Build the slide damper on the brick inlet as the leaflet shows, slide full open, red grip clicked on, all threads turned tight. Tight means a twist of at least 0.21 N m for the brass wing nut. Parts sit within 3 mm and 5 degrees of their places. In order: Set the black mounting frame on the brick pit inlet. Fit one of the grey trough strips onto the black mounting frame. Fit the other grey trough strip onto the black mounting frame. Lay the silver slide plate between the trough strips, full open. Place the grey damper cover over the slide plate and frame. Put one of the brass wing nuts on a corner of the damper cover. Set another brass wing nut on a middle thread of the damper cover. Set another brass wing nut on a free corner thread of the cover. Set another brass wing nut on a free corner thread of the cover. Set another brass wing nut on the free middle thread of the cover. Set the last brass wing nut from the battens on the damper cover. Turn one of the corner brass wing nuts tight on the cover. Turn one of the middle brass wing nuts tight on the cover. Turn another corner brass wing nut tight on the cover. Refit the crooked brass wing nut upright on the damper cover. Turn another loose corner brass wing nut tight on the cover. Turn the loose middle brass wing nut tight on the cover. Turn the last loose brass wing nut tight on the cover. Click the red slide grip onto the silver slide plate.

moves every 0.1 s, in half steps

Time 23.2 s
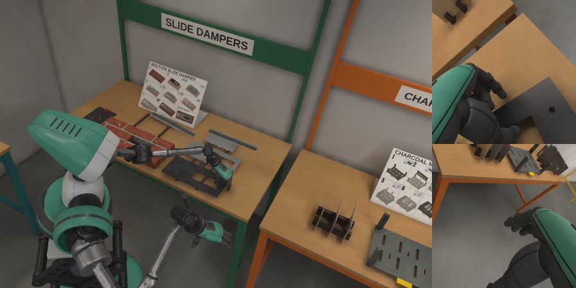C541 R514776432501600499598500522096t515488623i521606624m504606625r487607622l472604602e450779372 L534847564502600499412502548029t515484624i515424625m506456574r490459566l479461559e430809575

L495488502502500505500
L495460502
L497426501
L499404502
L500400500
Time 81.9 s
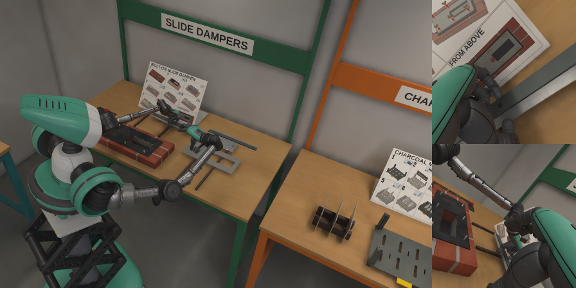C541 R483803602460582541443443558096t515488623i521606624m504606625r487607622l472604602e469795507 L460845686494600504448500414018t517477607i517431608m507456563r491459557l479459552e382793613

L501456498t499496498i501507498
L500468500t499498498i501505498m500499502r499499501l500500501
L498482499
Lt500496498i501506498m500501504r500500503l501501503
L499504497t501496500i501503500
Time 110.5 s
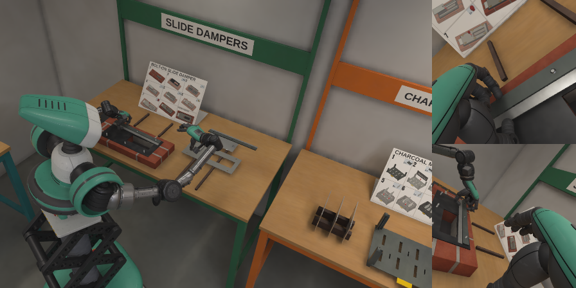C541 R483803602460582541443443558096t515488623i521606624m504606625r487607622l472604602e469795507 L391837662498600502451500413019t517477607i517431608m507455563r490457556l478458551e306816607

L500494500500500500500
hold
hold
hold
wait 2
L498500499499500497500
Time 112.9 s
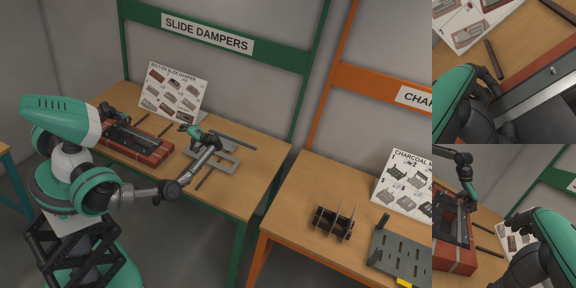C541 R483803602460582541443443558096t515488623i521606624m504606625r487607622l472604602e469795507 L391840662503600499451500413025t516481607i517427608m507455563r490457556l478458551e305817604

Lt500503499m500500506r500502506l501502505
Lm500500506r500501504l500502504
Lm500500506r500501506l501502504
L500492500m500501505r500501505l500501505
L500484500
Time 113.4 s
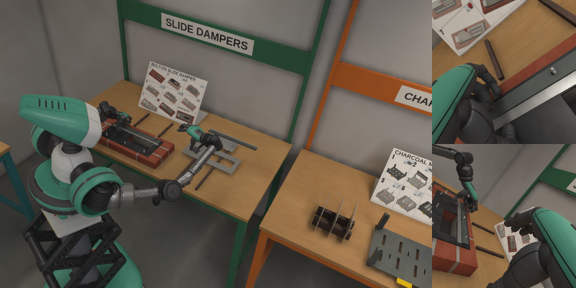C541 R483803602460582541443443558096t515488623i521606624m504606625r487607622l472604602e469795507 L391839662503600499451500413029t516483607i516423608m507456573r490460563l479461557e305817604

L500468500
L501452498r500500501
L501452498
L500462500
L498478499
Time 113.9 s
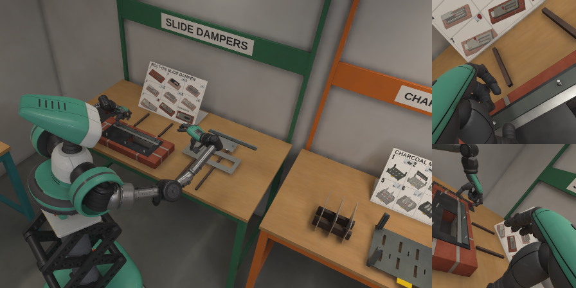C541 R483803602460582541443443558096t515488623i521606624m504606625r487607622l472604602e469795507 L391829662503600499451500413028t516483607i516423608m506457574r490460566l478461559e306815608

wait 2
L500500500
Rm500498500
Ri498500500m500481499r500489501l500498501
Ri496500500m500456485r500458494l502476507
Ri495500500m502445462r502437467l506446496
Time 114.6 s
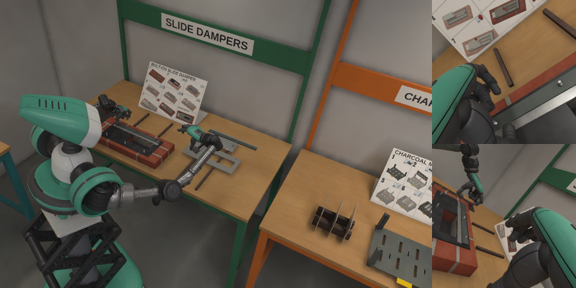C541 R483803602460582541443443558086t515488623i518605624m504572617r487577620l473589608e469795507 L391828662503600499451500413028t516483607i516423608m506457574r490460566l478461559e306814608

Rm502459456r503449448l507439468
Ri498500500m502482469l505461455
Rl501489465
Rm500499494l500501484
Ri500499500m500500495r500501495l500501494
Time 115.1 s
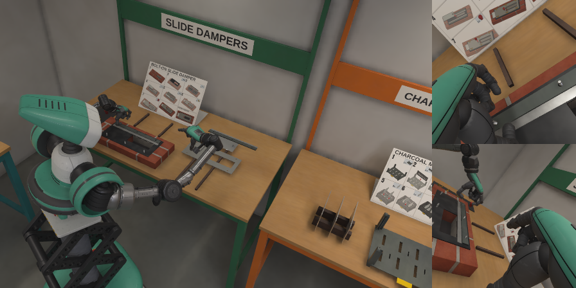C541 R483803602460582541443443558072t515488623i515605624m506543577r490539570l478539562e469795507 L391828662503600499451500413028t516483607i516423608m506457574r490460566l478461559e306814608

Rt500506501i500494501l501500497 L503492497501504498500
Rt500511501i500489501 L510482491503508497500
Rt500512501i500486498 L520466479506518496500
Rt500511499i500486492 L528448467508528494500
Rt500511494i500486485 L534436463509534493500
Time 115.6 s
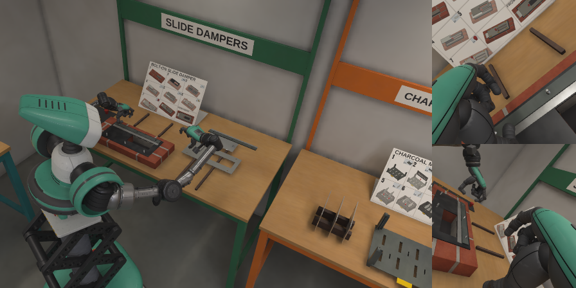C541 R483803602460582541443443558047t515503624i516585620m506544574r490540567l479539560e469795507 L396820657507600503438506422028t516483607i516423608m506457574r490460566l478461559e306813609

Rt500513485i500489485 L536430462507536492500
Rt501511484i500497492 L537430460507538492500
Rt499503491i500498497 L537432460508538490500
Rt499501498i500501500 L537432460506538489500
Rt500507500i501492498m500500499r500500498l500501498 L536430462506538489500
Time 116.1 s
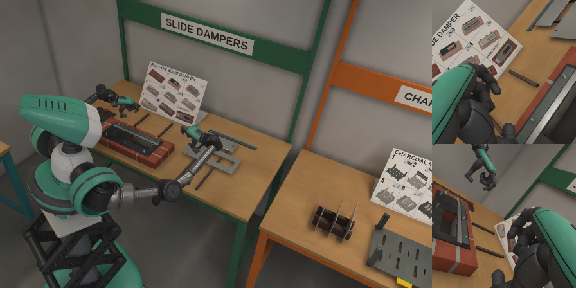C541 R483803602460582541442443558031t515514609i516578608m506544574r490540566l479539560e469795507 L406801646516599506416517448028t516483607i516423608m506457574r490460566l478461559e311809615

Rt501503497i500499499m500500501r500500499l500500499 L536430462506536489500
Rt501509496i501492497m500500499r500500499l500500499 L536430462506536487500
Rt500498498i499503500m500500501r500500501l500500501 L536430462505538487500
L536432462505538487500
L536432462504536489500
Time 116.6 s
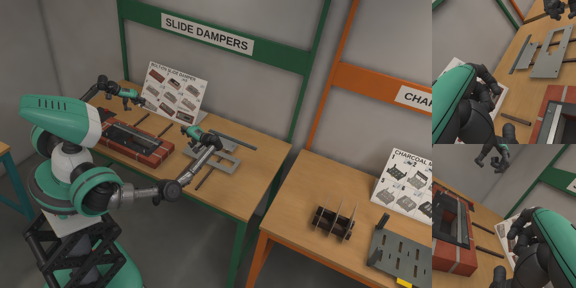C541 R483803602460582541442443558026t516519606i516575607m506544574r490540566l479539559e469795507 L415785637527596505406527477028t516483607i516423608m506457574r490460566l478461559e320803622

L536434464504536489500
L529444470503530491500
L520460477501520492500
L511478487500512494500
hold
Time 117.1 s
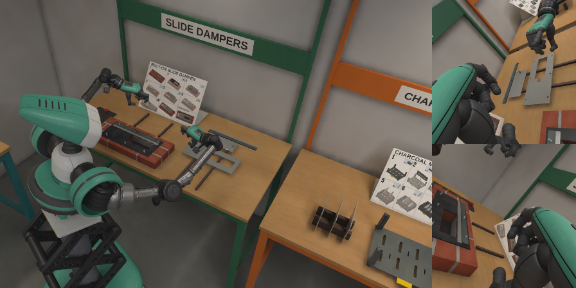C541 R483803602460582541443443558028t516517607i516577607m506544575r490540566l479539560e469795507 L422772630534594500406534500028t516483607i516423608m506457574r490460566l478461559e330800626

hold
hold
B501499501
B505498504
B510497509
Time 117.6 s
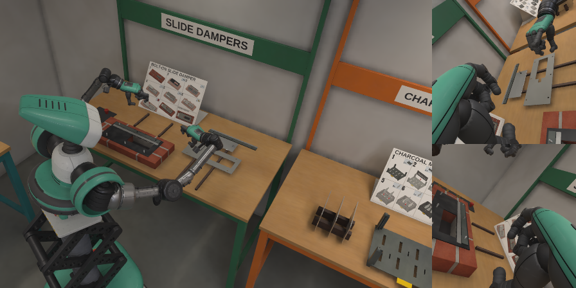C541 R483802602460582541442443558028t516517607i516577607m506544575r490540566l479539560e470795508 L422772630535594500406535500028t516483607i516423608m506457574r490460566l478461559e330800626

B516495514
B521493518
B525491522
B528490526
B532489529
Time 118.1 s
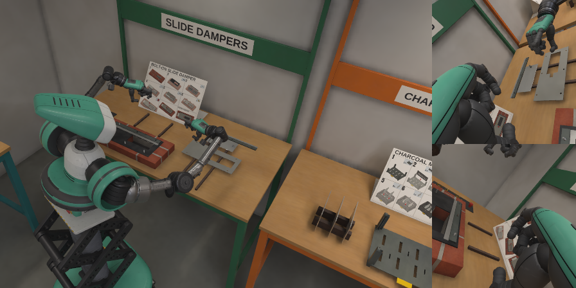C541 R488803617457582537438443553028t516517607i516577607m506544575r490540566l479539560e481795520 L425772640534594503407535492028t516483607i516423608m506457574r490460566l478461559e333800628

B535488531
L501500503 B537487532
B538487534
B539487535
B539487535
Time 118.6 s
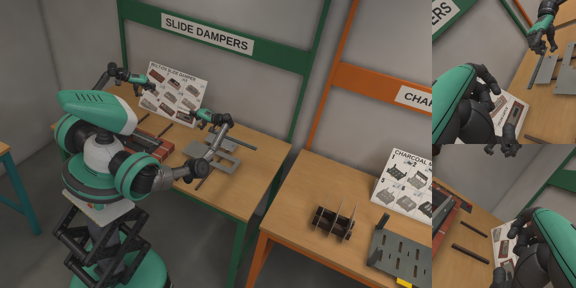C541 R493803640452582532432443545028t516517607i516577607m506544575r490540566l479539560e498795542 L428772655534594507408534480028t516483607i516423608m506457574r490460566l478461559e338800631

B539487534
B537488533
B535488531
B532489528
B529490526
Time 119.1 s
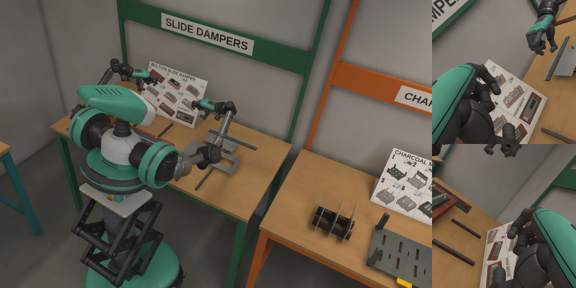C541 R495803662449582526427443537028t516517607i516577607m506544575r490540566l479539560e511794566 L429772670533594511411534470028t516483607i516423608m506457574r490460566l478461559e342800636

B525491522
B521493518
B516494514
B510496510
B505498505
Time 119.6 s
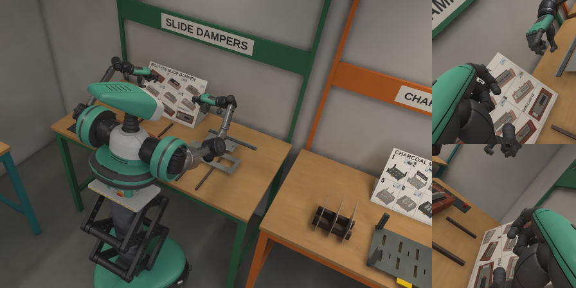C541 R495803673447582523425443533028t516517607i516577607m506544575r490540566l479539560e517794579 L429773677532594512413534465028t516483607i516423608m506457574r490460566l478461559e344800638

hold
hold
hold
hold
hold
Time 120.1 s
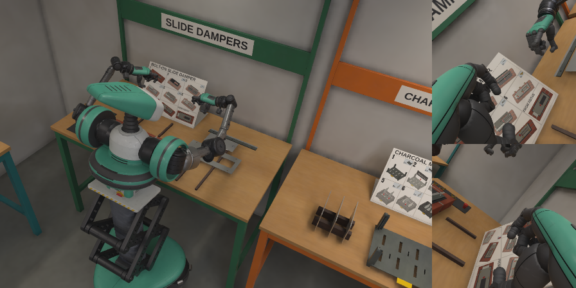C541 R495803673448582523425443533028t516517607i516577607m506544575r490540566l479539560e518795580 L428772677532594513413535465028t516483607i516423608m506457574r490460566l478461559e344800638

R508502496498506499500
R517506493497512497500
R532514486494520494500
R544518482492528493500
R551522480492532493500
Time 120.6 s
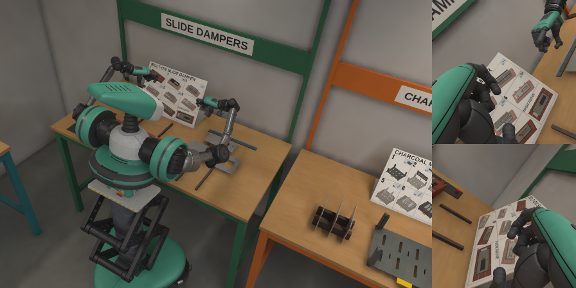C541 R503806670456585527430448548028t516517607i516577607m506544575r490540566l479539560e522799572 L428772677532594513413535465028t516483607i516423608m506457574r490460566l478461559e344800638

R551524480491534490500
R551524480491536490500
R553524480490536492500
R553524480490534492500
R553526482488534492500
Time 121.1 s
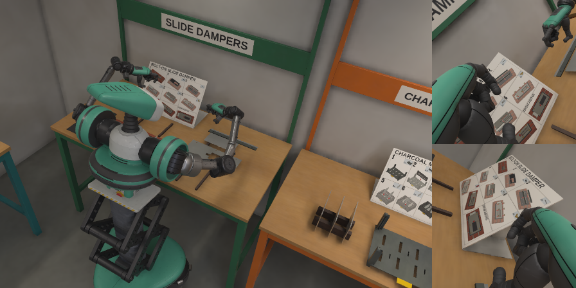C541 R517813665472591531445458573028t516517607i516577607m506544575r490540566l479539560e530804558 L428772676532594513413535465028t516483607i516423608m506457574r490460566l478461559e344800638

R554526485487534494500
R554526485489536494500e521494458
R554528485489536494500
R556528484487534495500
R556528485487534495500
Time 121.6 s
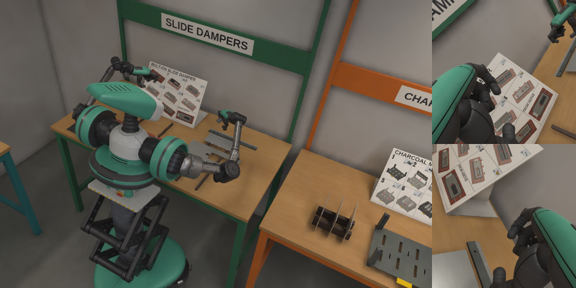C541 R533821661486595527470470591028t516517607i516577607m506544575r490540566l479539560e535803548 L428772676532594513413535465028t516483607i516423608m506457574r490460566l478461559e344800638

R557528488487534495500
R557530488487534495500
R557530488487536495500
R556530490486536497500
R556530490485534499500
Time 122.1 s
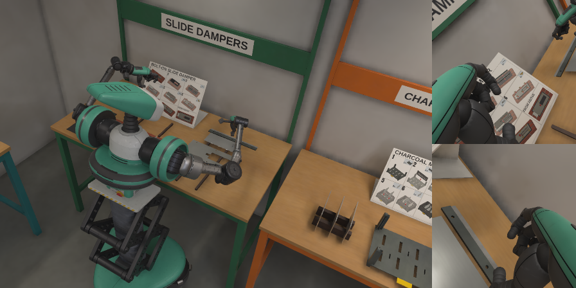C541 R548829658496598518501482598028t516517607i516577607m506544575r490540566l479539560e536802545 L428772676532594513413535465028t516483607i516423608m506457574r490460566l478461559e344800638

R558530491485534499500
R558532491486534497500
R558530492488534498500
R558530492487534500500
R558532492485534501500
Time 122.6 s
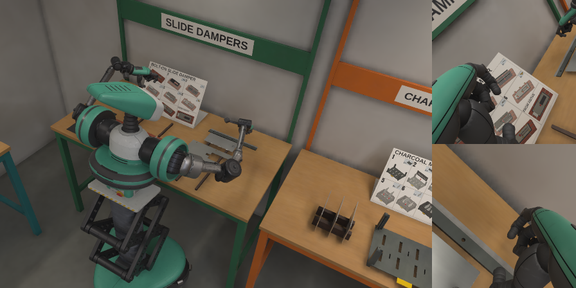C541 R564837655499600506531494595028t516517607i516577607m506544575r490540566l479539560e536801547 L428772676532594513413535465028t516483607i516423608m506457574r490460566l478461559e344800638

R555530494487532500500
R542522495492524499500
R527514496494516500500
R511504498496508499500
hold
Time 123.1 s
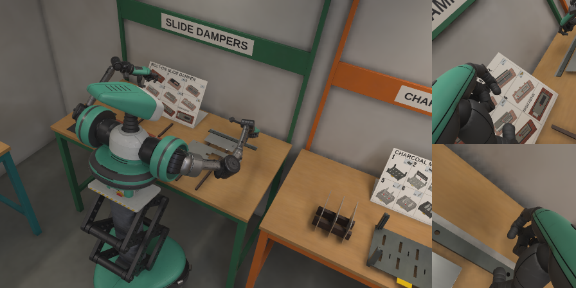C541 R572842654500600500547500588028t516517607i516577607m506544575r490540566l479539560e535800553 L428772677532594513413534465028t516483607i516423608m506457574r490460566l478461559e344800638

hold
hold
R508510496
R515522493
R520530490500502500500
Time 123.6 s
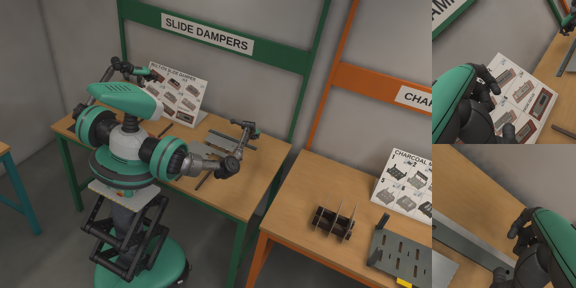C541 R575845653500600500547500588028t516517607i516577607m506544575r490540566l479539560e534800552 L428772677532594513413535465028t516483607i516423608m506457574r490460566l478461559e344800638

R523532489
R518532491
R510530495
R505526498
R501522498
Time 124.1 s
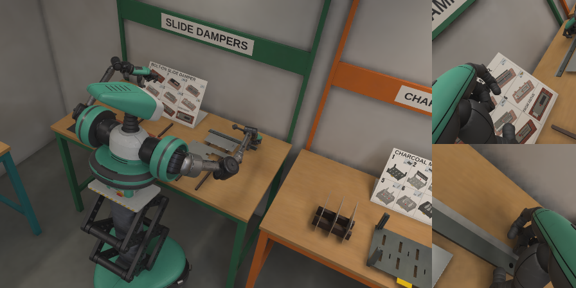C541 R578852652500600500547500588028t516517607i516576607m506544575r490540566l479539560e533802553 L428772676532594513413535465028t516483607i516423608m506457574r490460566l478461559e344800638

R498514499i500500501
hold
R500514500t501499500
Ri500500501
hold
R501512498
R501510498
hold
R498508499
hold
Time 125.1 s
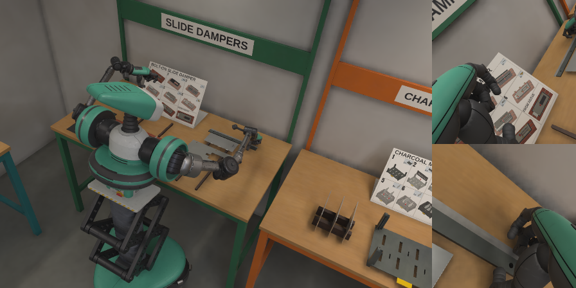C541 R578852651500600500547499588028t516517606i516576607m506544575r490540566l479539560e533802553 L428772676532594513413535465028t516483607i516423608m506457574r490460566l478461559e344800638

Rt501499500i499501501
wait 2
Rt501505500i500495501
hold
Rt500502500
Rt500498500i501495500
Ri501495500
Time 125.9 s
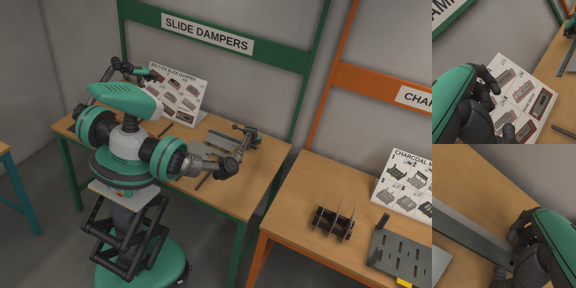C541 R578852652500600501547499588023t516519606i517571607m506544575r490540566l479539560e533802553 L428772676532594513413535465028t516483607i516423608m506457574r490460566l478461559e344800638

R499506497i501495500
R499506497i500496500
Rt500499500i499500500
R499508497t500502500i500498500m500500499r500500499l500500499
Rt501505499i501495498m500500497r500500497l500500497
Rt500507499i501493498l501500497
Rt500506499m500500497r500500497
